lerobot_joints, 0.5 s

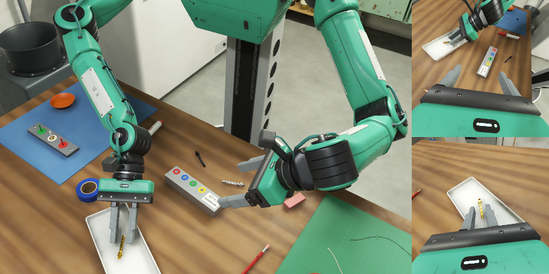R joints 79 5 -102 64 34 -37 -113, 812 111 18, 74 35 -58, 44 -90 1, 24. L joints 46 40 -21 82 -83 95 -61, 656 291 135, 5 -77 -64, -100 -7 0, 90. Torso joints 625. Camera 1120 484 734, -63 -35 -69, -49 87 0
{"right_j1.pos": 79.3, "right_j2.pos": 4.9, "right_j3.pos": -101.6, "right_j4.pos": 64.0, "right_j5.pos": 33.7, "right_j6.pos": -36.9, "right_j7.pos": -113.0, "right_grip.pos": 22, "left_j1.pos": 46.2, "left_j2.pos": 40.4, "left_j3.pos": -21.1, "left_j4.pos": 82.3, "left_j5.pos": -83.1, "left_j6.pos": 95.2, "left_j7.pos": -60.7, "left_grip.pos": 82, "t1.pos": 624.7}

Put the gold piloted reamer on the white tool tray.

{"right_j1.pos": 85.6, "right_j2.pos": 11.5, "right_j3.pos": -99.9, "right_j4.pos": 78.9, "right_j5.pos": 36.3, "right_j6.pos": -45.0, "right_j7.pos": -111.7, "right_grip.pos": 58, "left_j1.pos": 46.2, "left_j2.pos": 40.5, "left_j3.pos": -21.0, "left_j4.pos": 82.4, "left_j5.pos": -83.0, "left_j6.pos": 95.2, "left_j7.pos": -60.7, "left_grip.pos": 82, "t1.pos": 624.7}
